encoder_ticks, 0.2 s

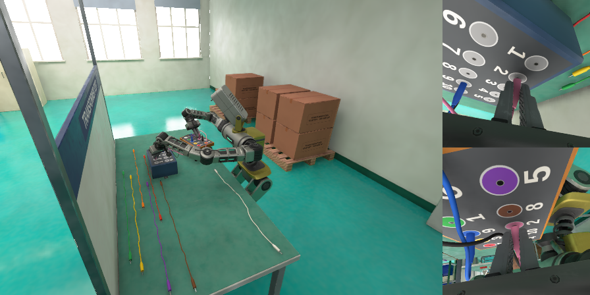R joints 128 99 -108 121 141 -101 -73, 237 -292 150, -23 66 -71, -94 -34 0, 10. L joints 89 -8 -63 40 83 -75 -25, 594 -129 129, 19 -53 -82, 94 34 0, 10. Torso joints 271. Base. Camera 734 1214 858, -37 -81 -46, -91 41 2
3507,3179,818,3423,3650,895,1212,10,3064,1958,1326,2502,2994,1196,1760,10,271,0,0,2048

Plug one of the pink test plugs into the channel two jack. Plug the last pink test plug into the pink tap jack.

3492,3184,808,3431,3617,904,1195,0,3057,1948,1317,2480,2986,1191,1749,0,270,0,0,2048
